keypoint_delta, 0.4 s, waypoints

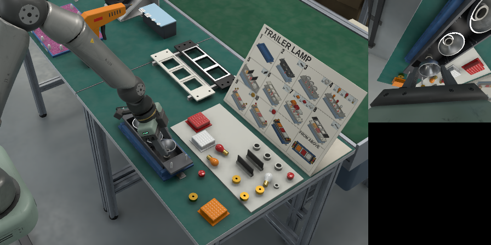R -48 1014 932, 40 91 -6, 16 0 99, 56. Base. Camera 1089, 1 70 71, 100 -1 0

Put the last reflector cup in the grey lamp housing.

R500513500500501504499501495 B500500500
